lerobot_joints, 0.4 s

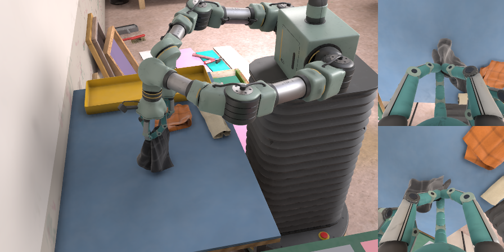R joints 104 -3 -101 64 -110 98 31, 579 72 167, 15 0 -99, -99 -7 -15, 0, tips 0 -8 143, 6 2 142, -10 4 144. L joints 97 27 -90 74 -125 108 -44, 628 174 166, 14 0 -99, 56 -83 8, 1, tips 0 9 143, 7 -5 143, -5 -6 142. Torso joints 310. Base. Camera 619 1151 961, -10 -78 -62, -98 16 -5
{"right_j1.pos": 103.9, "right_j2.pos": -2.9, "right_j3.pos": -101.2, "right_j4.pos": 64.1, "right_j5.pos": -110.5, "right_j6.pos": 98.5, "right_j7.pos": 31.5, "right_grip.pos": 0, "right_thumb_x.pos": 0.0, "right_thumb_y.pos": -7.6, "right_thumb_z.pos": 143.1, "right_index_x.pos": 6.1, "right_index_y.pos": 1.7, "right_index_z.pos": 142.2, "right_middle_x.pos": -9.8, "right_middle_y.pos": 4.2, "right_middle_z.pos": 143.7, "left_j1.pos": 97.3, "left_j2.pos": 26.9, "left_j3.pos": -90.3, "left_j4.pos": 73.6, "left_j5.pos": -125.3, "left_j6.pos": 108.0, "left_j7.pos": -43.6, "left_grip.pos": 0, "left_thumb_x.pos": 0.0, "left_thumb_y.pos": 9.1, "left_thumb_z.pos": 143.4, "left_index_x.pos": 7.1, "left_index_y.pos": -4.6, "left_index_z.pos": 143.4, "left_middle_x.pos": -4.8, "left_middle_y.pos": -5.8, "left_middle_z.pos": 142.4, "t1.pos": 310.1, "forward.pos": 0.0, "left.pos": 0.0, "turn_left.pos": 0.0}

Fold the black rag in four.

{"right_j1.pos": 103.5, "right_j2.pos": -1.5, "right_j3.pos": -102.9, "right_j4.pos": 60.4, "right_j5.pos": -110.5, "right_j6.pos": 95.2, "right_j7.pos": 16.7, "right_grip.pos": 0, "right_thumb_x.pos": 0.0, "right_thumb_y.pos": 1.2, "right_thumb_z.pos": 138.1, "right_index_x.pos": -5.2, "right_index_y.pos": -3.1, "right_index_z.pos": 134.4, "right_middle_x.pos": 5.2, "right_middle_y.pos": -3.5, "right_middle_z.pos": 134.1, "left_j1.pos": 96.0, "left_j2.pos": 24.6, "left_j3.pos": -88.4, "left_j4.pos": 72.2, "left_j5.pos": -128.4, "left_j6.pos": 107.0, "left_j7.pos": -30.9, "left_grip.pos": 0, "left_thumb_x.pos": 0.0, "left_thumb_y.pos": -1.0, "left_thumb_z.pos": 138.1, "left_index_x.pos": -6.1, "left_index_y.pos": 3.6, "left_index_z.pos": 134.2, "left_middle_x.pos": 5.1, "left_middle_y.pos": 3.2, "left_middle_z.pos": 134.6, "t1.pos": 310.1, "forward.pos": 0.1, "left.pos": 0.0, "turn_left.pos": 0.0}
